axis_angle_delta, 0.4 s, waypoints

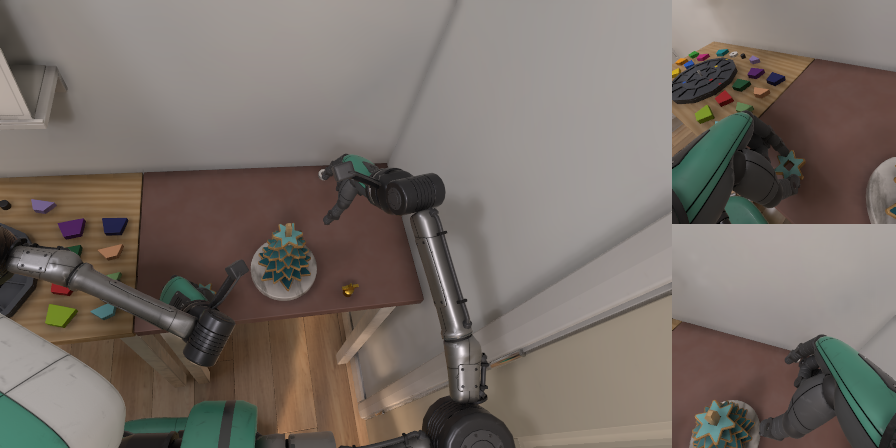R 521 -347 1036, -1 41 -91, 100 1 -1, 54, tips 15 1 125, 15 96 126, 6 43 74, -10 41 66, -22 38 59. L 394 -123 870, 35 -20 -91, -47 -88 1, 15, tips 15 -25 124, 15 -65 125, 7 -45 63, -10 -43 56, -22 -42 51. Base. Camera 103 -249 1667, 49 -15 -86, -3 -99 15

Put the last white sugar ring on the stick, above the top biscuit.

right position: 9.1 -1.0 -1.9; rotation: -0.04 0.00 -1.00 17.8; gripper: 3.0; thumb: 0.1 1.5 -1.7; index: 0.1 -1.9 -1.9; middle: 0.0 0.0 0.0; ring: 0.0 0.0 0.0; little: 0.0 0.0 0.0
left position: 1.4 -2.0 4.3; rotation: -0.01 -0.02 -1.00 16.1; gripper: 0.1; thumb: 0.0 -0.6 -0.1; index: 0.0 0.5 -0.1; middle: 0.0 0.1 0.2; ring: 0.0 0.0 0.1; little: 0.1 0.1 0.1
base: 0.0 0.0 0.0
